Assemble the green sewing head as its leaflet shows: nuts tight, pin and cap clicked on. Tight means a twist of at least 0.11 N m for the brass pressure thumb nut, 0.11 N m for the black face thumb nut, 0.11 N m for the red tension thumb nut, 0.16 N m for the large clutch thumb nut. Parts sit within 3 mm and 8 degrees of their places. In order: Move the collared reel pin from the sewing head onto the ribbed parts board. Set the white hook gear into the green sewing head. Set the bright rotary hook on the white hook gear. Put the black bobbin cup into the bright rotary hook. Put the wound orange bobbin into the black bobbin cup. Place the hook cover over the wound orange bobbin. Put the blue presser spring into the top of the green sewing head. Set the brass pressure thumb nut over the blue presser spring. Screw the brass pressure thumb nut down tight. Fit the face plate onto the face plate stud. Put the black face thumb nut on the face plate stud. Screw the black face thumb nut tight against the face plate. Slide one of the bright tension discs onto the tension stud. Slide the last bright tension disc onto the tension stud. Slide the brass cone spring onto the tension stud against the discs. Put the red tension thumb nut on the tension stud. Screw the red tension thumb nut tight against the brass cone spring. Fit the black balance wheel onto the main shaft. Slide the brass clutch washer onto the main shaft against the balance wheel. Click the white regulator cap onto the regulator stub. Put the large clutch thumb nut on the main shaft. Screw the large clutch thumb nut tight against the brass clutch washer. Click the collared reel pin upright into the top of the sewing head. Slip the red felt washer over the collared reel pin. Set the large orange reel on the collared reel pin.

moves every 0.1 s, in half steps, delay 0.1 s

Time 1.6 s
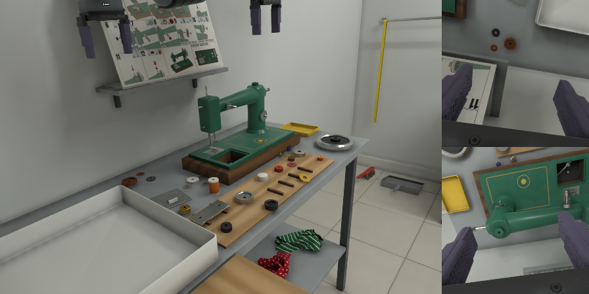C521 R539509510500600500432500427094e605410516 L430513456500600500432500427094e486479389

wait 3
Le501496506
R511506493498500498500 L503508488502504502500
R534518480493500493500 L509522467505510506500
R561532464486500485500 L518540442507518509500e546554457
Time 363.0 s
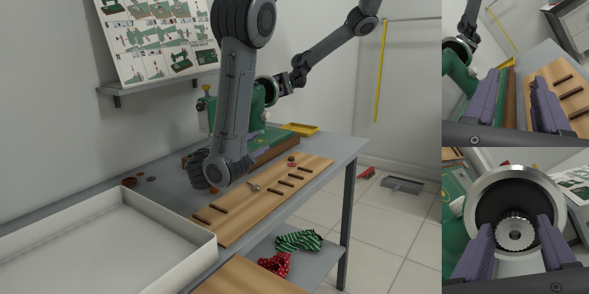C521 R545562553432500427489401510049e643505580 L524576445569500573553569450038e512498396

R500500502569502573500
R500500500569502575500
R500500500571500574500
R500500500569500575500
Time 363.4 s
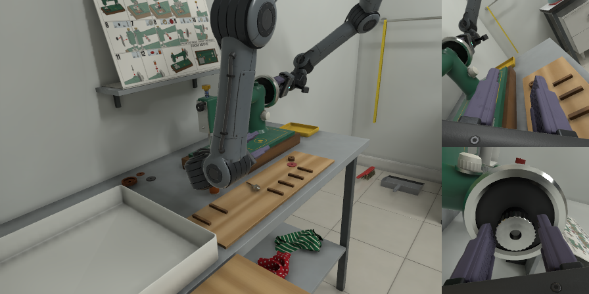C521 R545562553432500427544420459049e646503583 L524576445569500573553569450038e512498396

R500500502569500575500
R500500500569500573500
R500500500569500573500
R502500500569500575500
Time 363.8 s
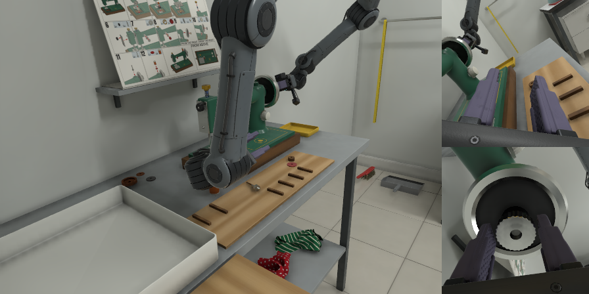C521 R545562553432499427573485433049e646500586 L524576445569500573553569450038e512498396

R500500500569502575500
R500500500569502575500
R500500500571500574500e492482517
R500500500571500572500
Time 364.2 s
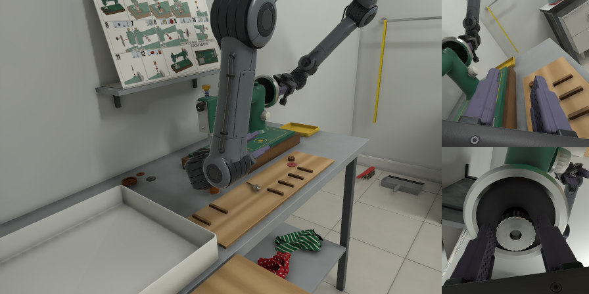C521 R545562553432500427559560445049e645497589 L524576445569500573553569450038e512498396

R500500502569500573500
R500502500569500575500
R498500498569500575500
R500500500569500575500
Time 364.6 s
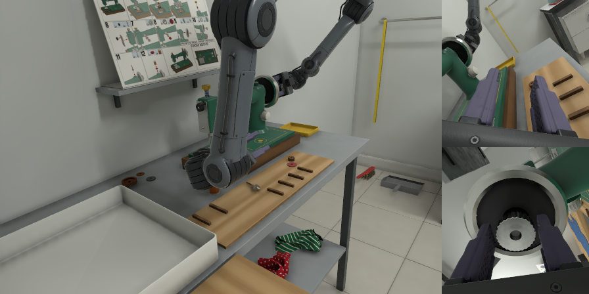C521 R545562553432500426511599490049e642494591 L524576445569500573553569450038e512498396

R500500500569500575500
R500500500569500573500
R500500500564500569500
R500500500539500544500
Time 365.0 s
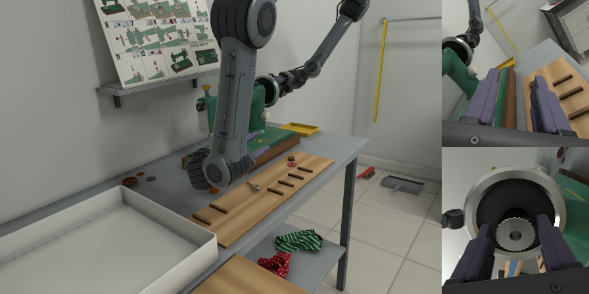C521 R545562554432501427458582540049e639493592 L524576445569500573553569450038e512498396

hold
hold
R500500500498500500494
hold
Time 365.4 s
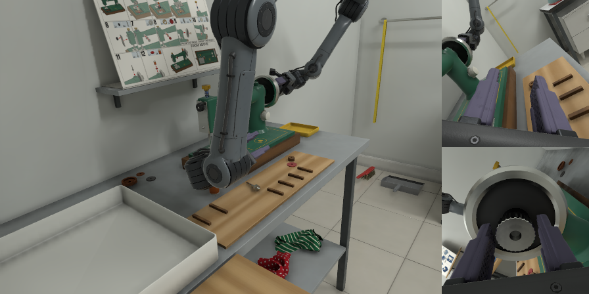C521 R545562553432500427453576544049e639493592 L524576445569500573553569450038e512498396

R500500500500500498500
hold
R500500502500500500494
hold
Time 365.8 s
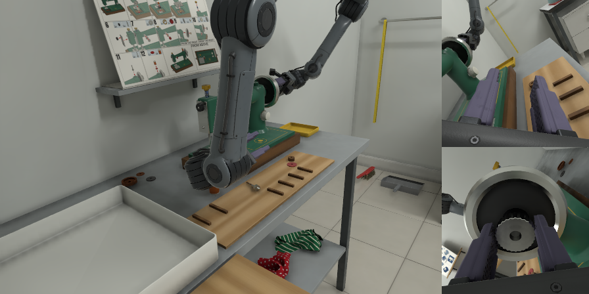C521 R545562553432500427453577544039e639493592 L524576445569500573553569450038e512498396

R500502500500500500494
hold
R500502500495500495500
R500502500470500467500
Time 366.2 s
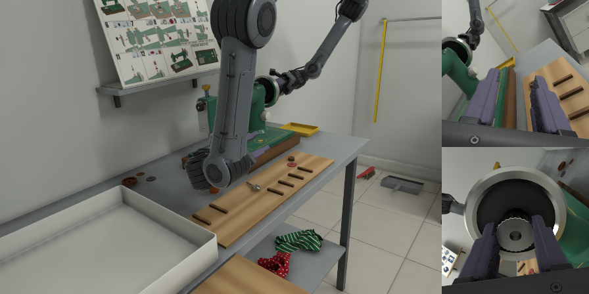C521 R545562553432500427454578543038e639493592 L524576445569500573553569450038e512498396

R500502500445500440500
R500500498433500427500
R500500498429500424500
R500500498429500426500
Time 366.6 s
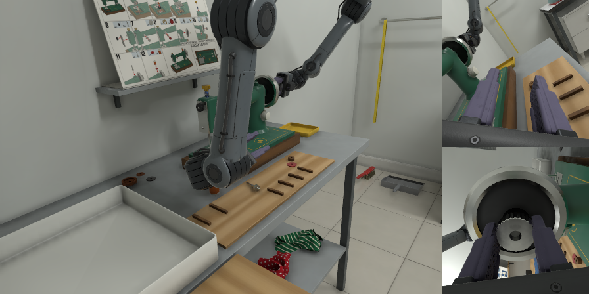C521 R545562553432500427494600505038e641494592 L524576445569500573553569450038e512498396

R500500498431500425500
R500500498431500425500
R500500498431500425500
R500498498431500425500
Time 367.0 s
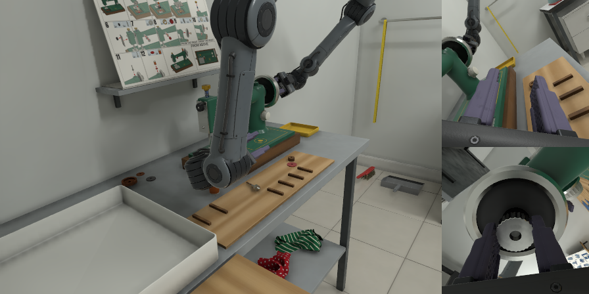C521 R545563553432500427553569451038e645497589 L524576445569500573553569450038e512498396

R500498500431500425500
R500498500431500425500
R498498500431500427500e501508492
R498498500429500428500
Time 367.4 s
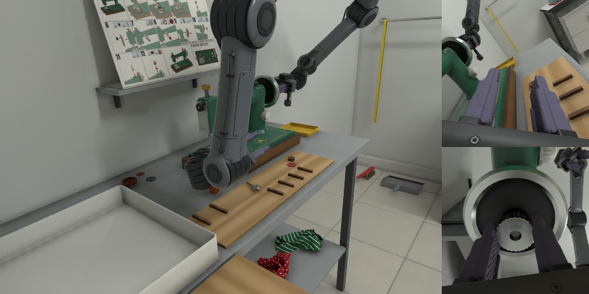C521 R545563553432500427573498432038e646499587 L524576445569500573553569450038e512498396

R498498500429500426500
R498498500429500426500
R498498500431500427500
R498498500431500427500
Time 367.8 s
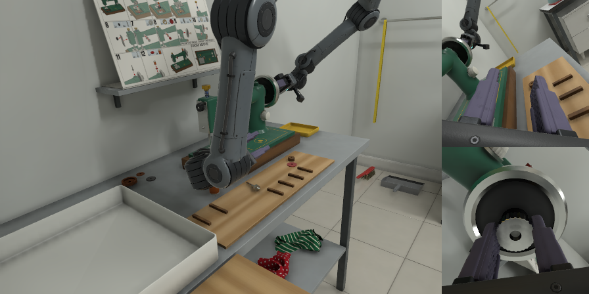C521 R545563553432500427550428453038e646502584 L524576445569500573553569450038e512498396

R498498500431500425500
R498500500431500425500
R498500500431502427500
R498500500431502425500e494512487
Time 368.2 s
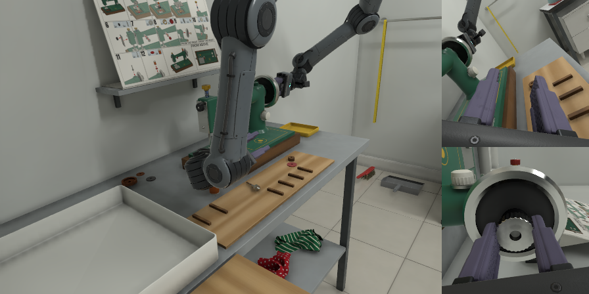C521 R545562553432500427499400501038e644505580 L524576445569500573553569450038e512498396

R498500500429500426500
R498500500431500425500
R498500500431502425500
R498500500431502425500
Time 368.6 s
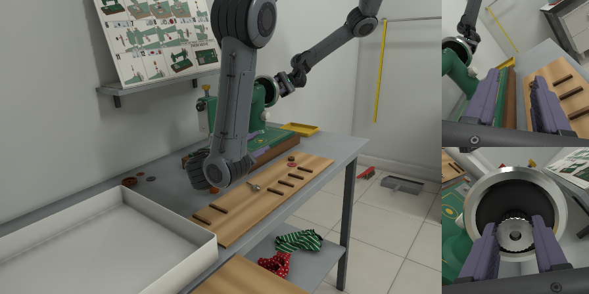C521 R545562553432500427447431549038e642508576 L524576445569500573553569450038e512498396

R498502500431500425500
R498502500431500425500
R498502500436500431500
R498502500461500458500
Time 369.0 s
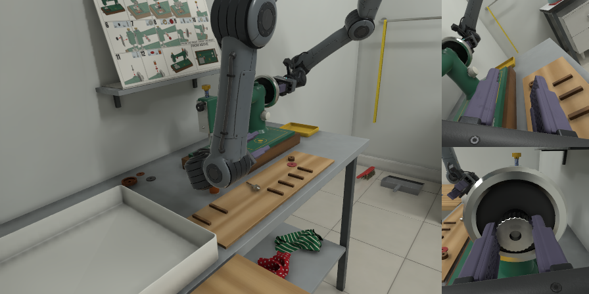C521 R545562553432500427427500568038e637510573 L524576445569500573553569450038e512498396

R498502500488500485500
hold
hold
R498502500502500500511
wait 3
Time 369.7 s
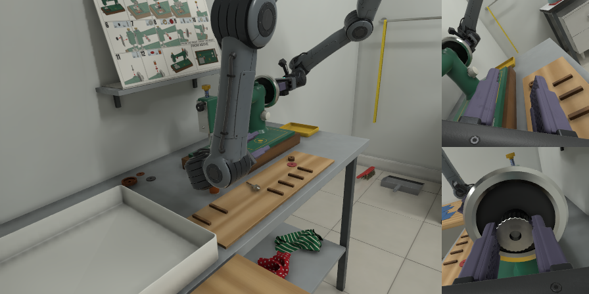C521 R545562553432500427427509568038e637510573 L524576445569500573553569450038e512498396

hold
hold
R502500500505500505500
R502500500530500533500
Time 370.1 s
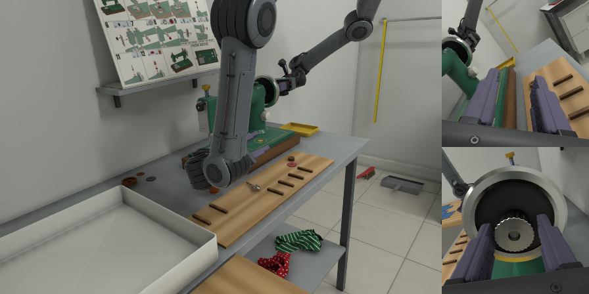C521 R545562553432501427427508568049e637510573 L524576445569500573553569450038e512498396

R500500500557500560500e522492514
R500500502567500573500
R500500500569500575500
R498500500569502575500
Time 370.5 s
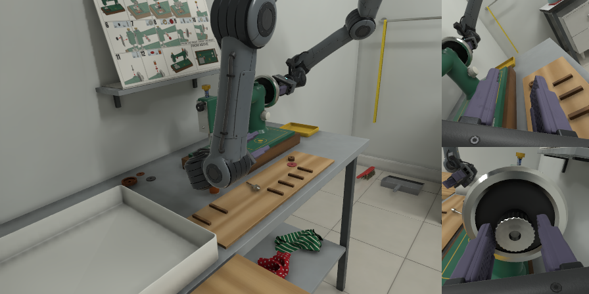C521 R545562553432500427437449559049e641508576 L524576445569500573553569450038e512498396

R500500500569500575500
R500500502571500574500
R500500502571500574500
R502500498569500573500
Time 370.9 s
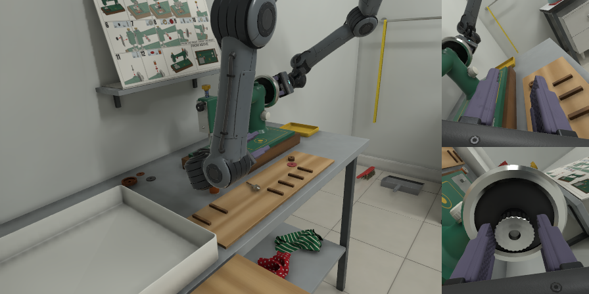C521 R545562553432500427475406523049e643506578 L524576445569500573553569450038e512498396

R500500500569500573500
R500500500569500575500
R500500500569500575500
R500500500569500575500
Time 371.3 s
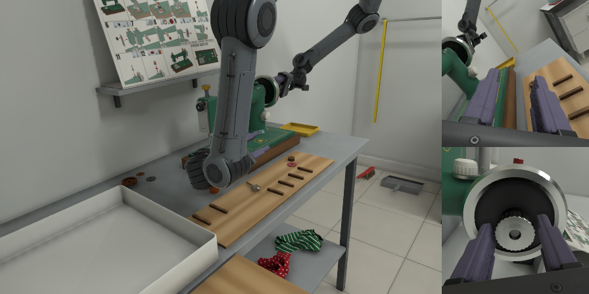C521 R545562553432500427538414465049e645503583 L524576445569500573553569450038e512498396

R500500500569500575500
R500500500569502575500e504482520
R500500500569502575500
R502500502569500573500
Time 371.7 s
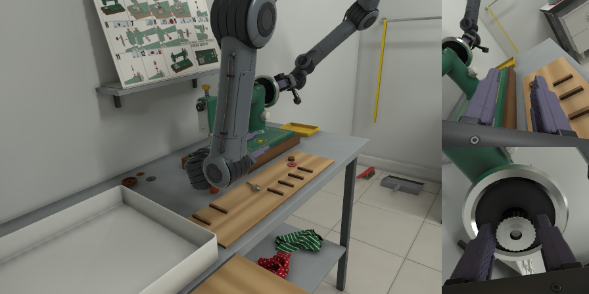C521 R545562553432499427571476434049e646499587 L524576445569500573553569450038e512498396

R500500500569500573500
R498500500569502575500
R500500500569502575500
R500500500569500573500
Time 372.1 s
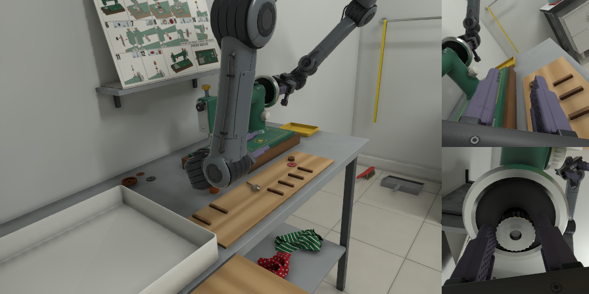C521 R545562553432499427562551441049e644497589 L524576445569500573553569450038e512498396

R500502500571500572500
R500500500569500575500
R500500500569500575500
R500500500569500575500
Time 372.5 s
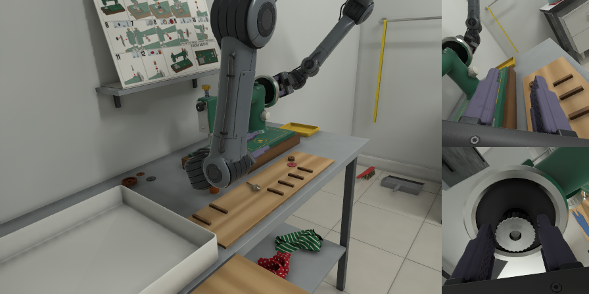C521 R545562553432500426518597483049e642495591 L524576445569500573553569450038e512498396

R500500500569500575500
R500500500569500575500
R498500500564500569500
R500500500539500542500
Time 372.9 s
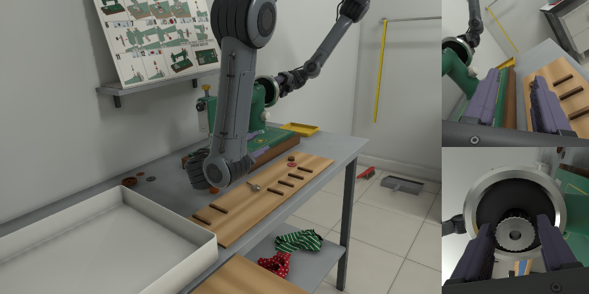C521 R545562553432500426463586535049e639493592 L524576445569500573553569450038e512498396

R500500500
hold
R500500500500500500494
hold
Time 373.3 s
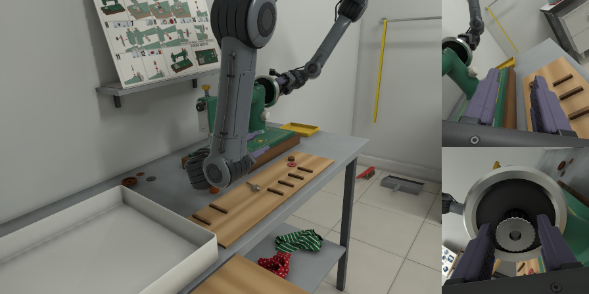C521 R545562553432500426453576544049e638493592 L524576445569500573553569450038e512498396

hold
hold
R500500500500500500494
hold
R500500500500500500494
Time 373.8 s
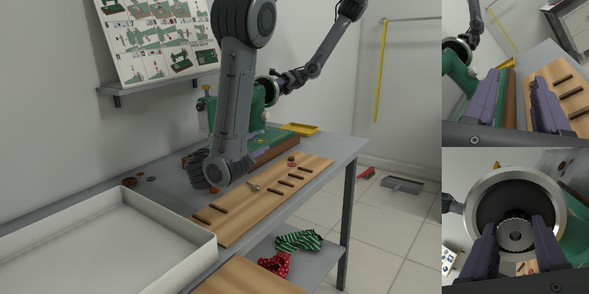C521 R545562553432500426453576544039e638493592 L524576445569500573553569450038e512498396

hold
R500500500493500495500
R500500500470502467500
R500500500443502440500
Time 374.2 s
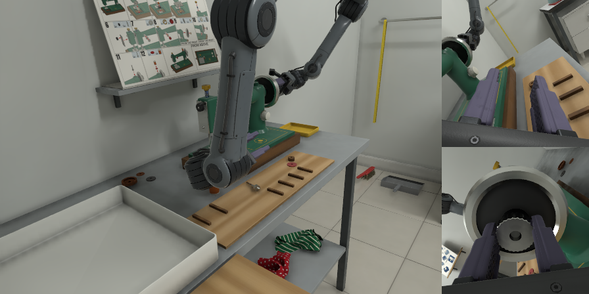C521 R545562553432500427457581540038e639493592 L524576445569500573553569450038e512498396

R500500500431500427500
R500500500431500425500
R500500500431500425500
R500500500431500425500
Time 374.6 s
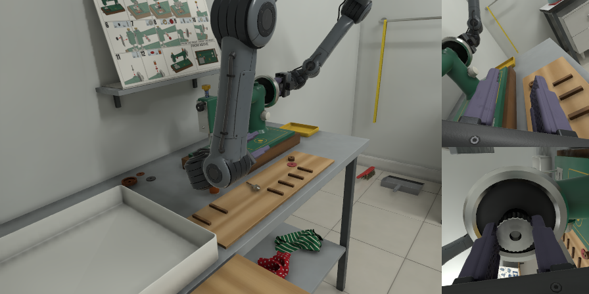C521 R545562553432500427509599492038e643495591 L524576445569500573553569450038e512498396

R500500500431500425500
R500500500431500425500
R500500500431500427500
R500498500431500425500
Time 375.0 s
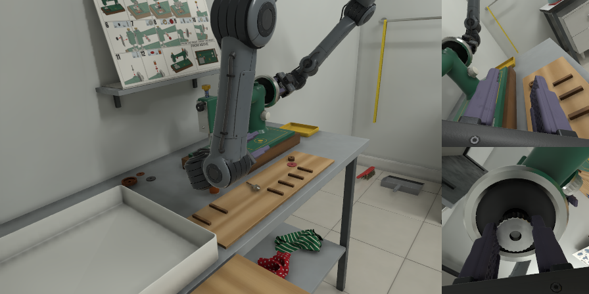C521 R545562553432500427553569451038e644497589 L524576445569500573553569450038e512498396

R500498500431500425500
R500498500431500427500
R500498500431500427500e501508492
R498498500429500426500
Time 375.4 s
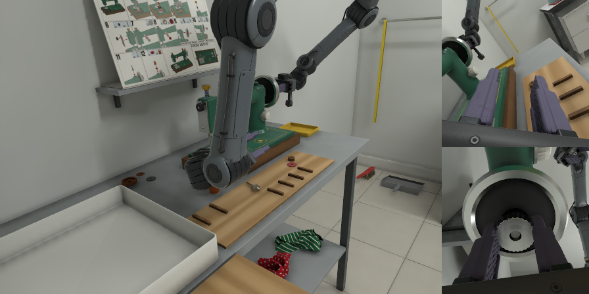C521 R545563553432500427573488432038e646500586 L524576445569500573553569450038e512498396

R498498500429500426500
R498498500431500427500
R498498502431500427500
R498498502431500425500
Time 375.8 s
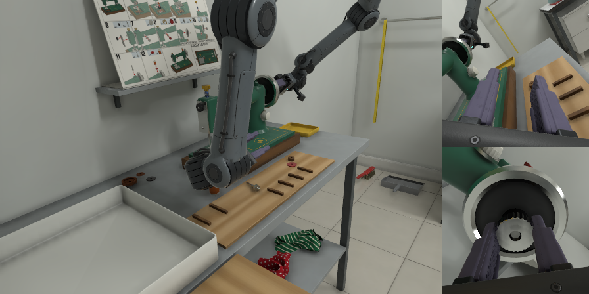C521 R545562553432500427545421458038e645503583 L524576445569500573553569450038e512498396

R498500502431500425500
R498500502431502425500
R498500502431502425500
R498500502431500425500
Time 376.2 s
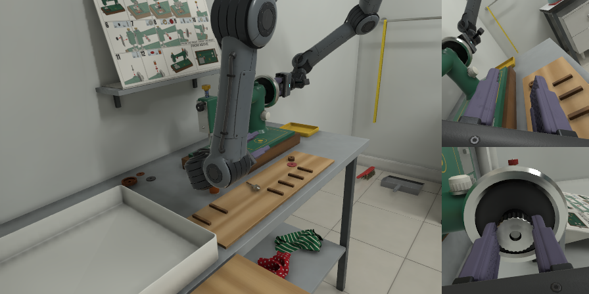C521 R545562553432500427491401508038e643506579 L524576445569500573553569450038e512498396

R498500502431500425500e490512487
R498500502431502425500
R498500502431502425500
R498500502431500425500
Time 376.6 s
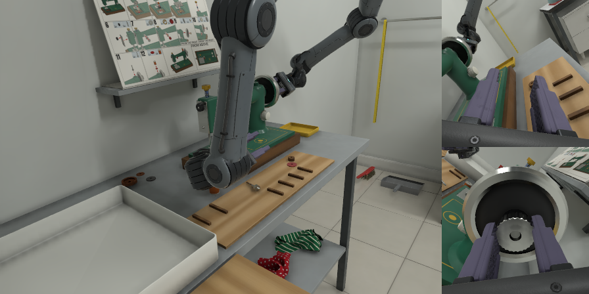C521 R545562553432500427442439554038e641509575 L524576445569500573553569450038e512498396

R498502500431500427500
R498502500436500431500
R498502500461500456500
hold
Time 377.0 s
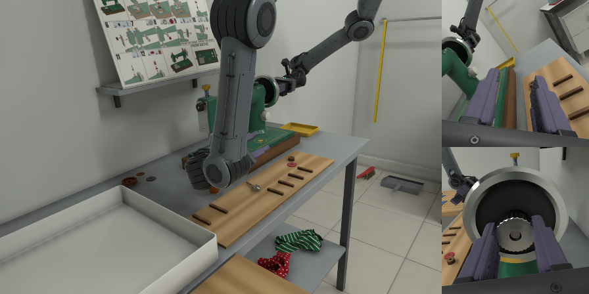C521 R545562553432500427427506568038e637511572 L524576445569500573553569450038e512498396

hold
hold
R500502500500500500511
hold
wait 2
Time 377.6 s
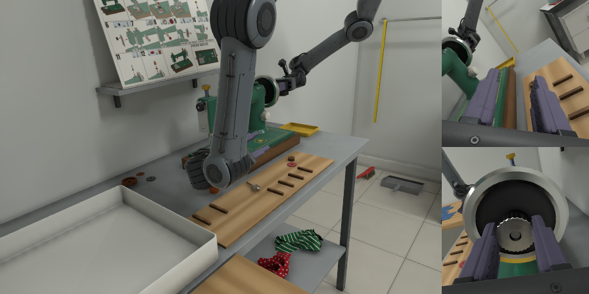C521 R545562553432500427427509568044e637511572 L524576445569500573553569450038e512498396

R500500500
hold
R500500500518500516500
R500500500546500547500
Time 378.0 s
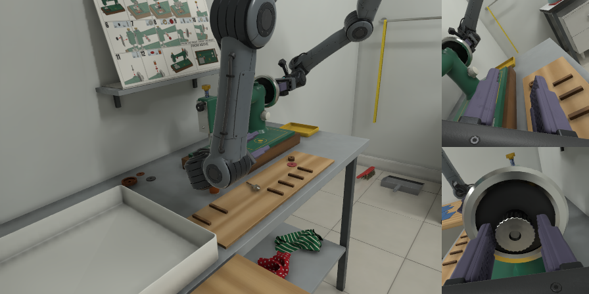C521 R545562553432501427427502568049e638511573 L524576445569500573553569450038e512498396

R500500500564500569500e518488518
R500500502569500575500
R500500502569500575500
R500500500569500575500
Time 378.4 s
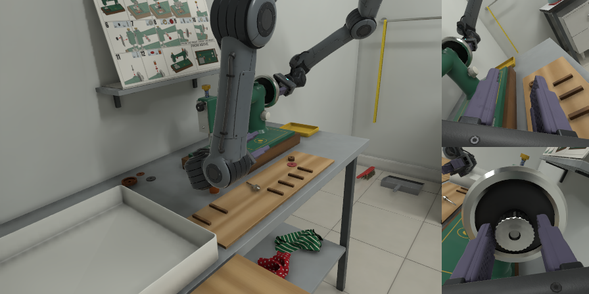C521 R545562553432500427441441555049e640509575 L524576445569500573553569450038e512498396

R500500500569500575500
R500500500569500575500
R500500500569500573500
R500500500569502573500
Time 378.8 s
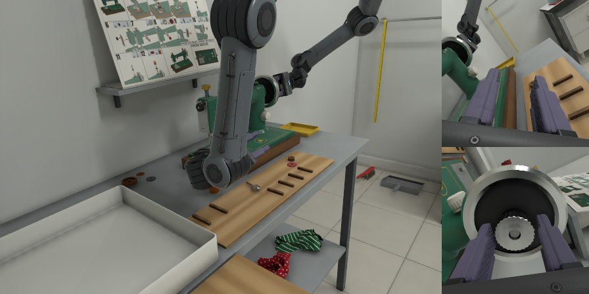C521 R545562553432500427496400504049e644505580 L524576445569500573553569450038e512498396

R500500500569502575500
R500500500569500575500
R500500500571500574500
R500500500569500575500
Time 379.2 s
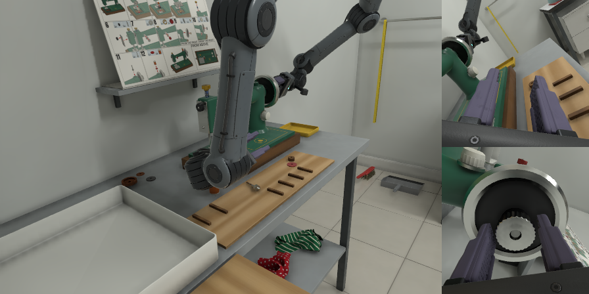C521 R545562553432499427549426454049e646503583 L524576445569500573553569450038e512498396

R500502500569500573500
R500500500569500573500
R500500500569500575500
R500500502569502575500
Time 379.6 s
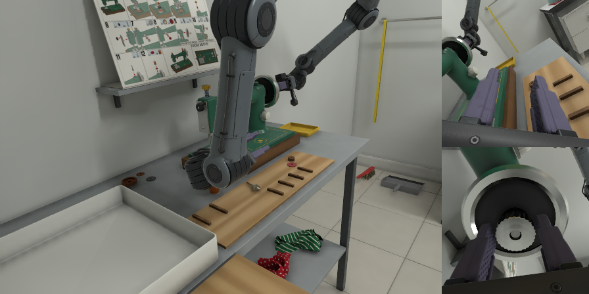C521 R545562553432499427573495432049e645500586 L524576445569500573553569450038e512498396

R500500500569502573500
R500500500569500573500e494482517
R500500500571500574500
R500500500569500575500
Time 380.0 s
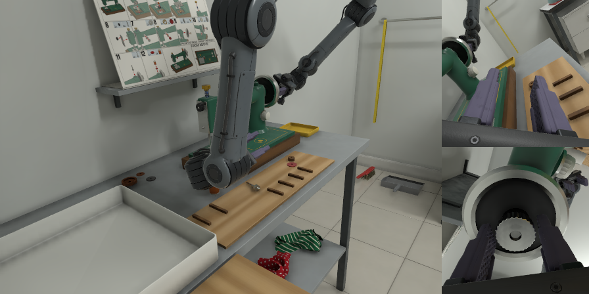C521 R545562553432500427554567450049e644496589 L524576445569500573553569450038e512498396

R500500500569500573500
R500500500569500575500
R500500502569500575500
R500500500569500575500
